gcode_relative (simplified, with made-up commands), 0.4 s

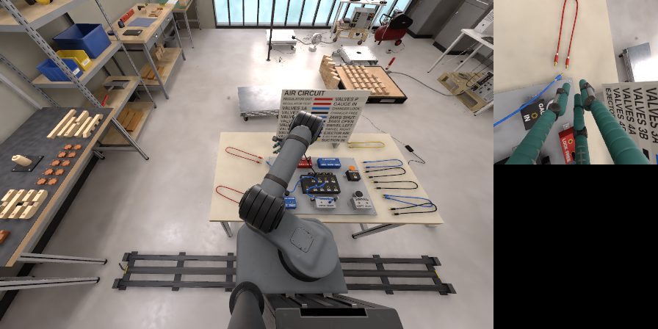R 648 -17 149, 42 28 -86, 72 48 50, 25. Base. Head 0 57. Camera 10 169 967, 54 0 -84, 0 -100 0

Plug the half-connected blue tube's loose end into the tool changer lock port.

G91 G1 X0.0 Y-0.8 Z-55.0
